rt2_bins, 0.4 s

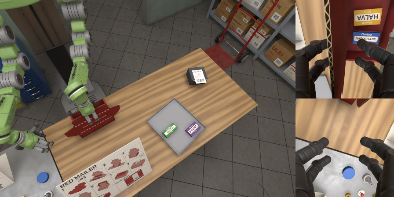R 593 -253 1040, 4 30 -95, 91 39 16, 53, tips 19 -34 147, 18 34 146, -18 34 147, -18 -35 146. L 591 10 1063, 7 0 -100, -100 -2 -7, 40, tips 18 28 146, 18 -28 146, -18 -28 147, -18 28 146. Base. Camera 1058 38 2009, -38 28 -88, 53 85 4

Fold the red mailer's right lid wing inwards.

0 135 141 116 160 156 91 147 128 128 128 128 128 128 128 128 128 128 128 128 128 128 128 128 128 128 173 128 128 128 128 128 128 128 128 128 128 128 128 128 128 128
